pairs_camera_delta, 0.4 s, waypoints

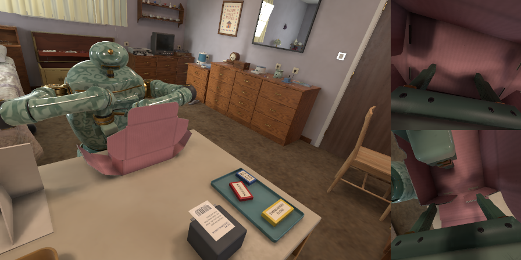R -332 66 809, -4 82 57, 64 46 -62, 90. L -239 101 928, -13 89 44, -74 21 -63, 86. Base. Camera 550, 13 -89 -45

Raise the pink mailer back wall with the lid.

R: position x=+3 y=+13 z=+0 rotation rx=-2.2 ry=+1.0 rz=-1.5 grip=-12 | L: position x=-1 y=+9 z=+4 rotation rx=+0.2 ry=-0.2 rz=+0.3 grip=+1 | base forward=+0 left=+0 turn_left=+0.0
